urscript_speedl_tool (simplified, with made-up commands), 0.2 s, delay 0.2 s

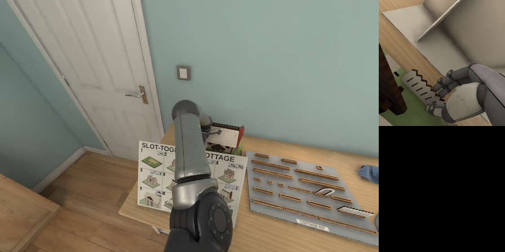R 70 595 437, -1 100 -5, -29 -5 -96, 18, tips 12 24 105, 20 54 105, 5 54 105, -8 34 55. Base. Head -75 40. Camera 640, 0 64 76, 100 0 0

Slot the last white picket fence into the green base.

speedl(in_tool([0.033, 0.018, -0.128, 0.01, -0.12, 0.00]), a=5)
rq_move(199)
set_thumb([0.000, 0.000, 0.000])
set_index([0.000, 0.000, 0.000])
set_middle([0.000, 0.000, 0.000])
set_ring([0.000, 0.000, 0.000])
set_base([0.000, 0.000, 0.00])
set_head([0.00, 0.00])
